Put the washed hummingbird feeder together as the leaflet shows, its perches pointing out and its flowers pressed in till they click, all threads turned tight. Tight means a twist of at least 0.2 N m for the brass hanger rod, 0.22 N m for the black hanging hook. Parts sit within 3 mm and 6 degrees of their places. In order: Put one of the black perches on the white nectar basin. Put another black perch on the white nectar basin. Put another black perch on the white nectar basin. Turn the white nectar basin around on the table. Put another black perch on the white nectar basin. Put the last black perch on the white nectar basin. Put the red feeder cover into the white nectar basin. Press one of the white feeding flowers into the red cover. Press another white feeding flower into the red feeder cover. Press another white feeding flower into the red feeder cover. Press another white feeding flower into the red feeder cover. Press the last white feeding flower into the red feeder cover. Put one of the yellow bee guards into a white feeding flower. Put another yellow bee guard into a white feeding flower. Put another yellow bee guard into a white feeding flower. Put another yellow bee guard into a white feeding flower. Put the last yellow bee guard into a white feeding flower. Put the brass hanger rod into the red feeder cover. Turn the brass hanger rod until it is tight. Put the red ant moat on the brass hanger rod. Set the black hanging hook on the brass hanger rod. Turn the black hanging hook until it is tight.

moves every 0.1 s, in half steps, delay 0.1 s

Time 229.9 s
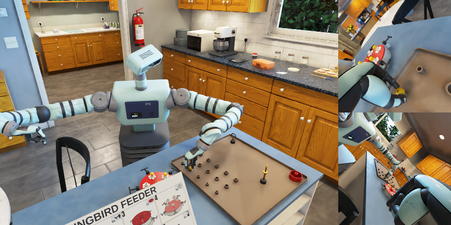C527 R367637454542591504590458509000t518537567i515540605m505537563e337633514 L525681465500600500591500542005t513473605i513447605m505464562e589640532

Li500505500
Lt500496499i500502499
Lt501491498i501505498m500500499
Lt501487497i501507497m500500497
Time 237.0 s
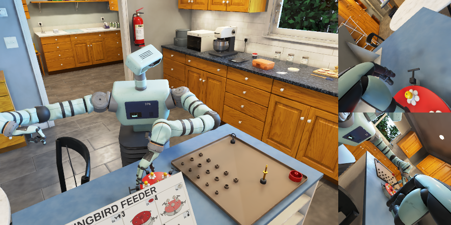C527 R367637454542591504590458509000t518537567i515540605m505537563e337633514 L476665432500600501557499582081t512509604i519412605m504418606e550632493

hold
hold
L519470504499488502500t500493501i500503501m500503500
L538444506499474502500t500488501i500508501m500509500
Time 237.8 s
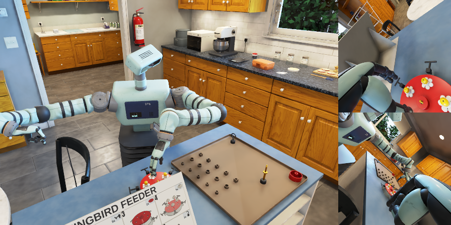C527 R367637454542591504590457509000t518537567i515540605m505537563e337633514 L493653434499600500529500596055t512492605i520424606m505425606e561623499

L590484510501464498500t500492500i500509500m500512500
L589488511500464500500t500495500i500510500m500511500
L590492512500464500500t500497500i500510500m500506500
L592494511501464498500i500500499m500502499
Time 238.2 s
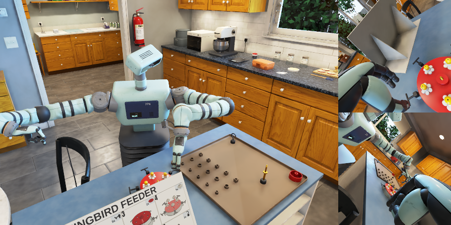C527 R367637454542590504590457509000t518537567i515540605m505537563e337633514 L513651436499600500502500600034t512484605i520435606m505439606e571619508

L592496511501464498500t501493499i500501499m500503499
L592498511500464500500t500501500i500501500m500501500
L592498511500464500500t500498500i500505500m500502500
L590496510501464498500t500501500i500501500m500499500
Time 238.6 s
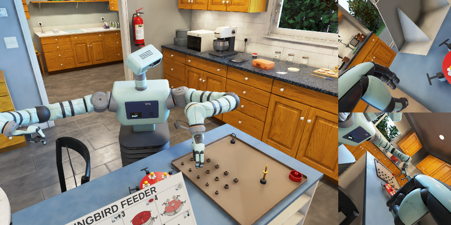C527 R367637454542591504590457509000t518537567i515540605m505537563e337633514 L533651438498600499474500597030t513481604i520437605m505440605e578617516

L590496510501464498500t500499500i500501500m500501500
L590496510501464498500t500501500i500502500m500499500
L589498511500464500500
L590498512498462499500
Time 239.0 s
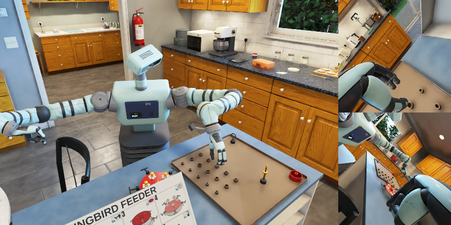C527 R367637454542591504590457509000t518537567i515540605m505537563e337633514 L553651440499600500448499586029t513481604i520440605m505440605e583615523

L590498512500462497500
L590498510501464498500
L590498510501464498500
L589498511500464500500
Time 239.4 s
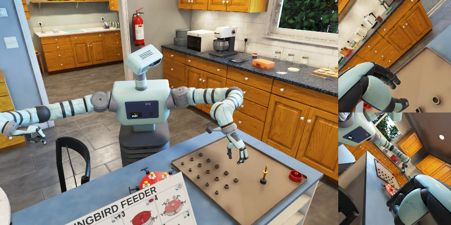C527 R367637454542591504590458509000t518537567i515540605m505537563e337633514 L573651442499600500426500567029t513482604i520440605m505440605e585615528

L589500511498464499500
L589502511500464497500
L589506511501464498500
L586512509500464500500
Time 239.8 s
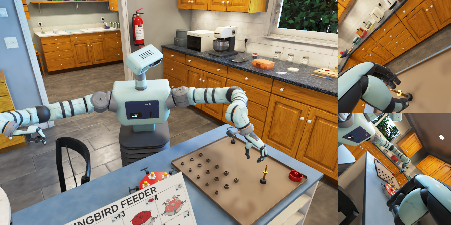C527 R367637454542591504590458509000t518537567i515540605m505537563e337633514 L593652444499600500410499544029t513482604i520440605m505440605e586615529

L574520508498468499500
L557526507500472497500e494504485
L531518505500484497500e494502488
hold
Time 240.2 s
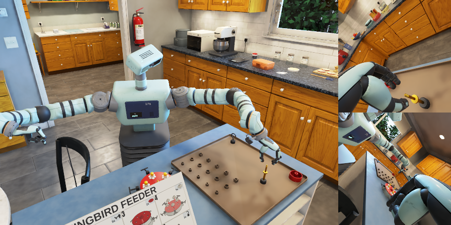C527 R368637454542591504590458509000t518537567i515540605m505537563e337632514 L606657445500600500403500526029t513482604i520440605m505440605e585616528

L500498503
hold
L499500502
L498512503
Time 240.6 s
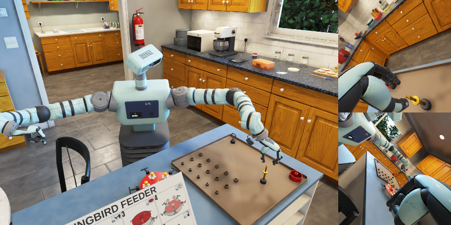C527 R367637454542591504590458509000t518537567i515540605m505537563e337632514 L606657445500600500403500526029t513482604i520440605m505440605e585617528

L499524504502500501500
L499528504
L499528504
L499528502
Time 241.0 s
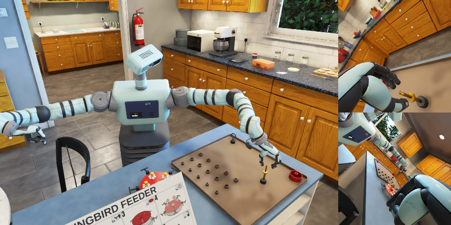C527 R368637454542591504590458509000t518537567i515540605m505537563e337632514 L605664446500600500403500526029t513482604i520440605m505440605e586618528

L499528502
L500526503
L500524503
L500514503
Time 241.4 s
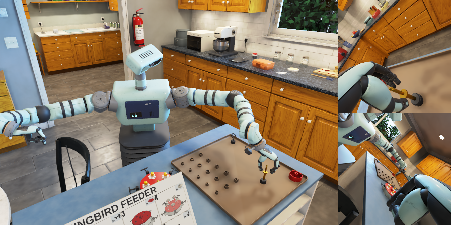C527 R368637454542591504590458509000t518537567i515540605m505537563e337632514 L605670446500600500403500526029t513482604i520440605m505440605e586621527

hold
L499498502
hold
Lt500497500i500502500m500503500
Lt500495500i500505500m500505500
hold
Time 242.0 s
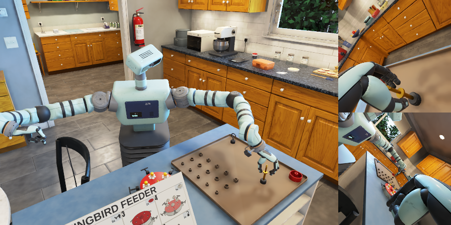C527 R368637454542591504590458509000t518537567i515540605m505537563e337632514 L605671445500600500403500526023t513479604i520443605m505443605e586621527

Lt500496500i500505500m500505500
Lt500496500i500505500m500505500
Lt500496500i500505500m500505500
Lt500496500i500505500m500505500
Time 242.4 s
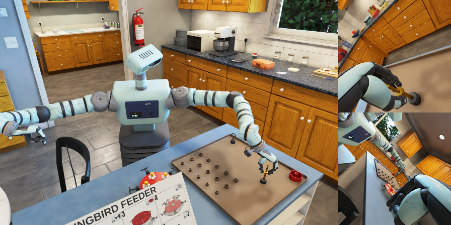C527 R368637454542591504590458509000t518537567i515540605m505537563e337632514 L605671445500600500403500526015t513475605i520448605m505448605e586621527

Lt500501500i501500500m500505500
Lm500505500
Lt500495499i500503499m500501499
Lt501489497i499505498m500501498
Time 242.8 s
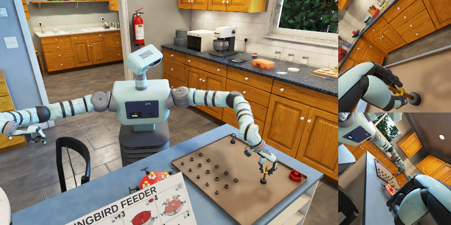C527 R368637454542591504590458509000t518537567i515540605m505537563e337632514 L605671445500600500403500526014t513477605i521449605m505452606e586621527

Lt501490498i499504499m500500499
Li499504499m500502499
L500496503t501492498m500503499
Li499505499
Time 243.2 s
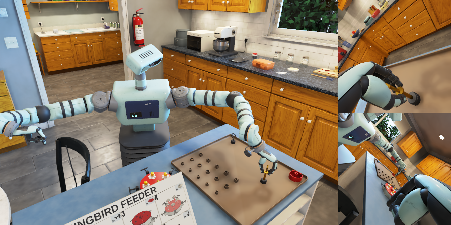C527 R368637454542591504590458509000t518537567i515540605m505537563e337632514 L605671446500600500403500526012t513474605i520449605m506450605e586621527

Lt500492498
Li499506498m499504498
L500494503t501491497
L498478503
L492456501
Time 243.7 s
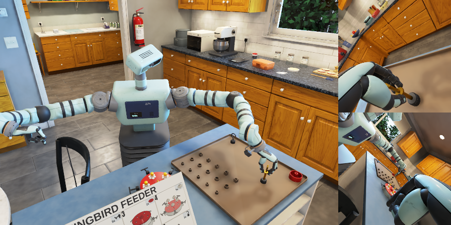C527 R368637454542591504590458509000t518537567i515540605m505537563e337632514 L605670446500600500403500526011t512474604i521450605m505450605e586620528

L473436500500502500500t501490498
L451426499500504500500
L428434496500504500500t501490497
L411448496500504500500t502489497i498506498m500504499
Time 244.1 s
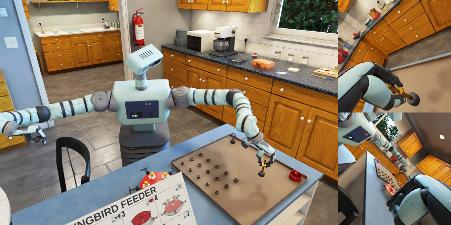C527 R368637454542591504590458509000t518537567i515540605m505537563e337632514 L597657445500600500404500528011t512474605i521450605m505450605e584616526

L402462494500504500500
L398472494500504500500
L395480494t501489497
L393484493502504501500
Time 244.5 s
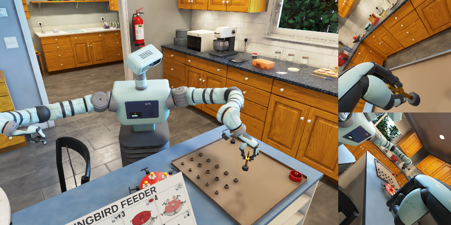C527 R367637454542591504590458509000t518537567i515540605m505537563e337632514 L576650443501600499405501531011t513473605i520450605m505451605e579612520

L393488493
L395492494500504500500
L395496494500504500500
L395496494500504503500
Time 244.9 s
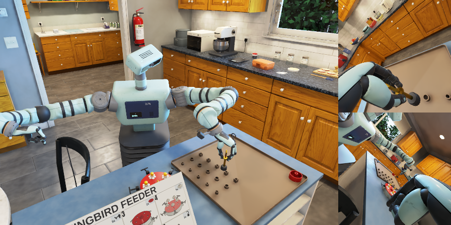C527 R367637454542591504590458509000t518537567i515540605m505537563e337632514 L552648441501600500406501533011t513473605i520450605m505450605e570608510

L395496494500504503500
Re502502497 L395498494500504500500e431470459
L395498494500504500500e423464465
L396496495499504502500e416468465
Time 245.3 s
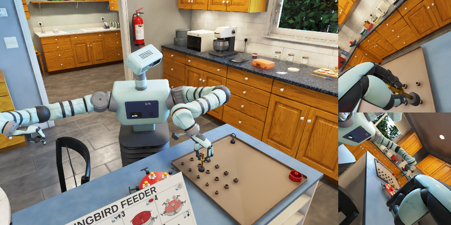C527 R367637454542591504590458509000t518537567i515540605m505537563e337632514 L525648438501600500407501536011t513473605i520450605m505450605e555601502

L396496495499504502500e413472470
L396500495499504502500e407478474
L399506495499504502500e410496473
L403510493499504502500e416514472
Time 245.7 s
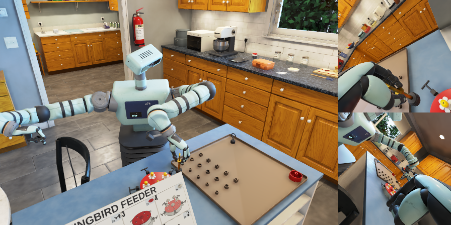C527 R367637454542591504590458509000t518537567i515540605m505537563e337633514 L505649437501600500408501538011t513473605i520450605m505450605e535596496

L421520496499504502500
L443528500500504500500
L472518501
hold
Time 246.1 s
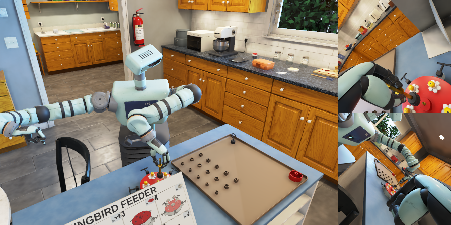C527 R367637454542591504590458509000t518537567i515540605m505537563e337632514 L488654435501600500409501541011t513473605i520450605m505450605e524599493

hold
hold
L500496503499500502500t500490497
L500496503
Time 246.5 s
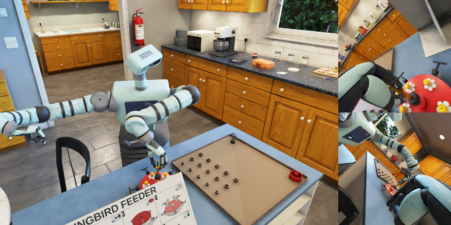C527 R367637454542591504590458509000t518537567i515540605m505537563e337632514 L488654435500600499409500541011t513473605i520450605m505450605e524599493

L500500503
L499508504497500498500
L498510506495500496500e488502499
hold
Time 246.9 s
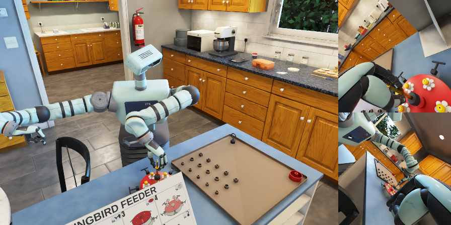C527 R367637454542591504590458509000t518537567i515540605m505537563e337632514 L488656435501600498409502541011t512474605i520450605m505450605e523599493

hold
hold
hold
hold
hold
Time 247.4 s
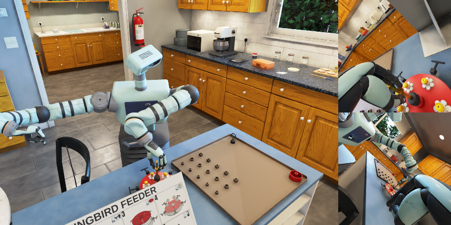C527 R367637454542591504590458509000t518537567i515540605m505537563e337632514 L488656436502600497409503541011t512474604i520450605m505450605e523599493

L503496502
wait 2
L502498504
L502500504500500497500
L503504502
L503504502498500499500
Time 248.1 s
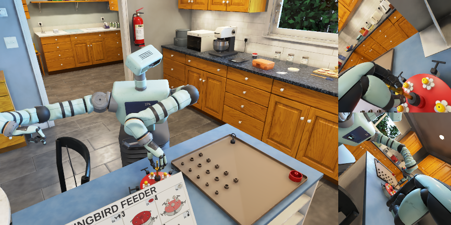C527 R367637454542591504590458509000t518537567i515540605m505537563e337632514 L488657436503600497409504541011t512474604i520450605m505450605e523599493

L502504504
L502504504
L502504504
L502504504
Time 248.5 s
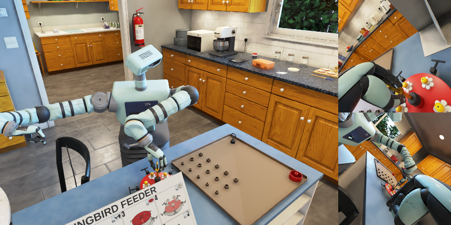C527 R367637454542591504590458509000t518537567i515540605m505537563e337632514 L488658436503600497409504541011t512474605i520450605m505450605e523600492

L503502502
L503502502
hold
hold
R539496494500496500500
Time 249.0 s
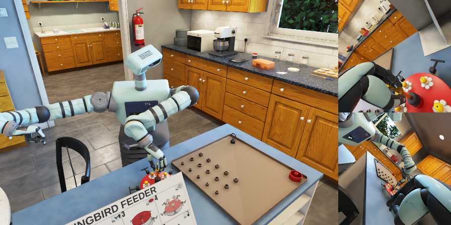C527 R367637454542591504590458509000t518537567i515540605m505537563e337633514 L488659436503600497409504541011t512474604i520450605m505451605e523600492

R575496486500494500500
R595498483500492500500
R603496482500492500500
R607496480500492500500
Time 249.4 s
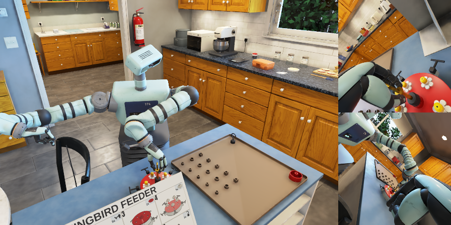C527 R383637451542591507590458514000t518537567i515540605m505537563e342637506 L488659436503600497409504541011t512474604i520450605m505451605e523600492

R610496480498490499500
R610496480498490499500e557522443
R607498480498492499500e563520445
R607500480498492499500
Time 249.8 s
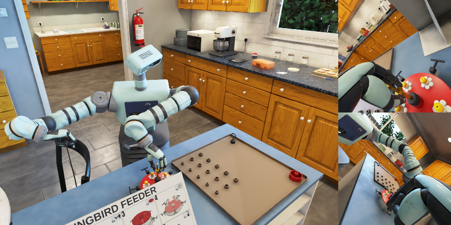C527 R406637446541591510588458520000t518537567i515540605m505537563e354641494 L488659436503600497409504541011t512474604i520450605m505451605e523600492

R607502480498492499500
R607506480500492500500
R607510480500492500500
R606514479498492499500
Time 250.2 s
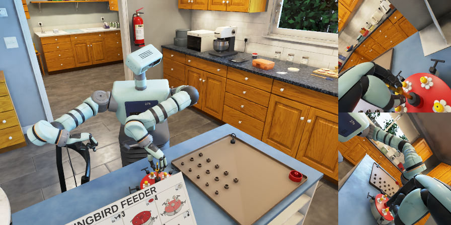C527 R430639441540591513587458526000t518537567i515540605m505537563e369642484 L488659436503600497409504541011t512474604i520450605m505451605e523600492

R604520480498492499500
R602530481498492499500
R598542483497492500500
R586556484497492500500
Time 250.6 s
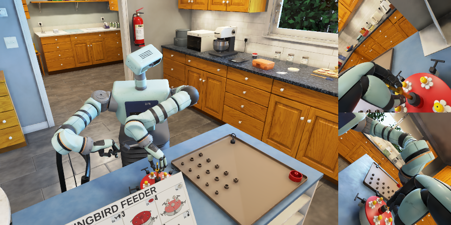C527 R452645436539590516584457533000t518537567i515540605m505537563e386641478 L488659436503600497409504541011t512474604i520450605m505451605e523600492

R572568487498492499500 Lt502488497m500504498
R550570493499492502500
R527566497499494502500
R512552501 L498500503
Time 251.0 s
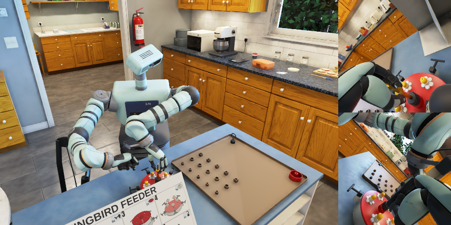C527 R465660434539590518582457538000t518537567i515540605m505537563e398645477 L489659436503600497409504541010t512473605i520450605m505451605e523600492

R503538502
R500530503
R500528503
R500528503
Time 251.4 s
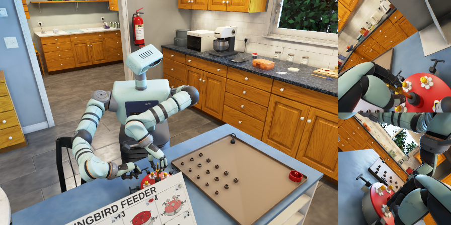C527 R466670433538590518582457539000t518537567i515540605m505537563e399648478 L488659436503600497409504541010t512473604i520449605m505451605e523600492

R500528503e513516502
R499526504
R499524504
R502514501
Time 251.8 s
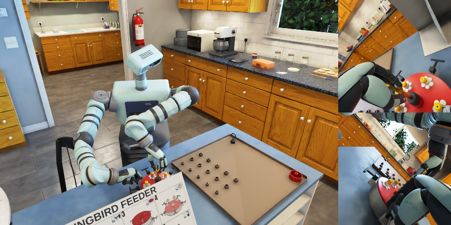C527 R466676433538591518582457539000t518537567i515540605m505537563e400652479 L488659436503600497409504541010t512473605i520449605m505451605e523600492

R502502497
hold
hold
hold
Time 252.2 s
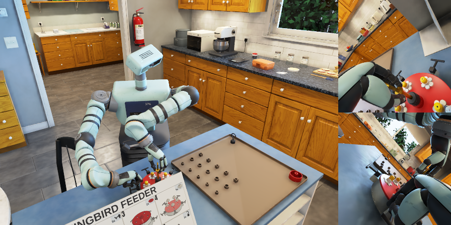C527 R466677432538591518582458539000t518537567i515540605m505537563e401651478 L488659436503600497409504541010t512473604i520449605m505451605e523600492

Lt501490497
hold
R499498504
R499498504500498500500
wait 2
